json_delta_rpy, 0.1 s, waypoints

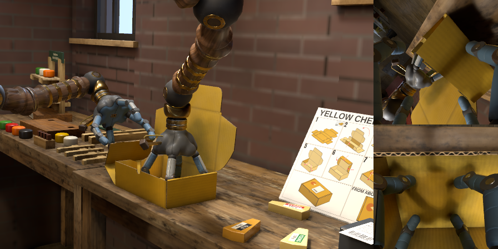R 621 -48 20, 0 1 -100, 71 71 1, 100, tips 0 -62 178, 58 0 178, 0 58 178, -60 -1 177. L 596 163 137, 0 -84 -54, 0 54 -84, 150, tips 0 85 179, 85 0 179, 0 -85 179, -85 0 179. Base. Camera -274 -1224 452, 61 77 -16, 79 -62 4

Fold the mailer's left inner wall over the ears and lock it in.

{"right": {"position": {"x": -1.5, "y": 0.5, "z": -16.6}, "rotation": {"roll": 2.5, "pitch": -0.2, "yaw": 0.6}, "grip": 0.52, "thumb": {"thumb_x": 0.0, "thumb_y": 1.3, "thumb_z": 0.8}, "index": {"index_x": 2.1, "index_y": 0.3, "index_z": 0.3}, "middle": {"middle_x": 0.2, "middle_y": 2.1, "middle_z": 0.3}, "ring": {"ring_x": -0.4, "ring_y": 1.3, "ring_z": 1.8}}, "left": {"position": {"x": 1.1, "y": -30.8, "z": 28.3}, "rotation": {"roll": 0.4, "pitch": -0.1, "yaw": 0.4}, "grip": 0.76, "thumb": {"thumb_x": 0.0, "thumb_y": -2.2, "thumb_z": 0.4}, "index": {"index_x": 0.4, "index_y": 0.0, "index_z": 0.0}, "middle": {"middle_x": 0.0, "middle_y": -0.4, "middle_z": 0.0}, "ring": {"ring_x": -0.4, "ring_y": 0.0, "ring_z": 0.0}}, "base": {"forward": 0.0, "left": -0.1, "turn_left": 0.0}}
